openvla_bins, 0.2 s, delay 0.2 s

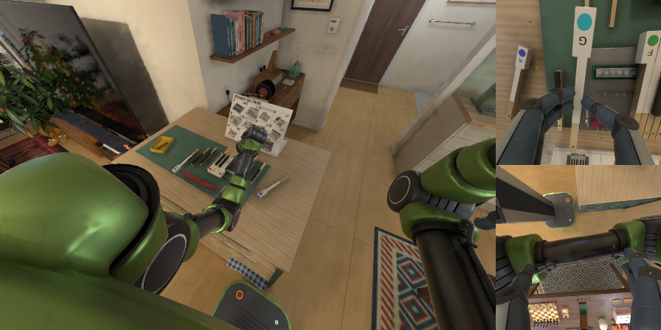R 297 128 175, 0 67 74, 50 -65 58, 126, tips 0 -75 146, 12 74 147, -12 74 147. L -11 2 894, 5 70 71, -81 -39 44, 7, tips 0 12 145, 12 -12 146, -12 -12 147. Base. Head 30 48. Camera 1663, 0 -67 -75

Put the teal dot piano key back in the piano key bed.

128 128 128 128 128 128 255 128 128 128 128 128 128 128 128 128 112 122 139 127 123 122 0 128 128 128 128 128 128 128 129 127 128 128 128 128 128
